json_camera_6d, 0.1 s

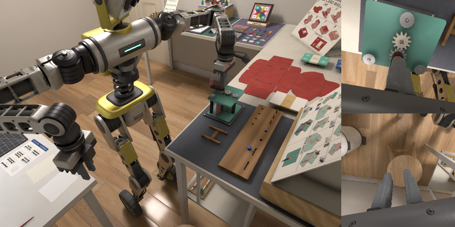R -241 171 634, 8 76 65, 26 -64 72, 20. L 240 -138 988, 8 76 65, -62 55 -57, 0. Base. Camera 715, -8 -76 -65
{"right": {"position": [-0.241, 0.171, 0.634], "rotation": [-0.962, -0.110, 0.250, 0.260, -0.644, 0.719], "gripper": 0.020}, "left": {"position": [0.240, -0.138, 0.988], "rotation": [0.785, 0.354, -0.509, -0.615, 0.546, -0.568], "gripper": 0.000}, "base": [0.000, 0.000, 0.000]}

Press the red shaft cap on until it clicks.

{"right": {"position": [-0.241, 0.171, 0.634], "rotation": [-0.962, -0.109, 0.250, 0.260, -0.644, 0.719], "gripper": 0.020}, "left": {"position": [0.240, -0.133, 0.992], "rotation": [0.785, 0.354, -0.509, -0.615, 0.547, -0.568], "gripper": 0.000}, "base": [0.000, 0.000, 0.000]}
